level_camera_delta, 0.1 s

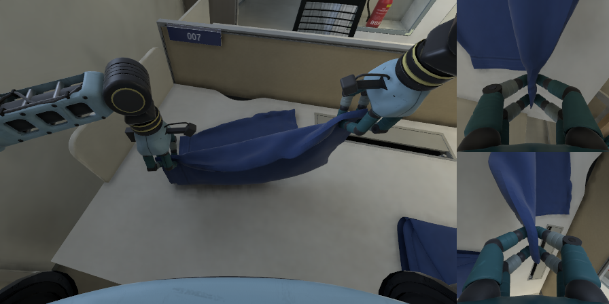R 250 273 272, -1 95 31, -6 -31 95, 0, tips 19 -9 129, 19 7 128, -19 8 129, -19 -7 129. L -157 406 255, 0 100 1, 6 1 -100, 1, tips 18 9 129, 19 -9 128, -19 -7 128, -19 7 128. Base. Head 0 55. Camera 1309, 0 82 57, 100 0 0

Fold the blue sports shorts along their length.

R503499494500500501500t500524485i500467475m500465473r500535472 L502500497499501500499t500475484i500534475m500533474r500466474 B503500503 E500500
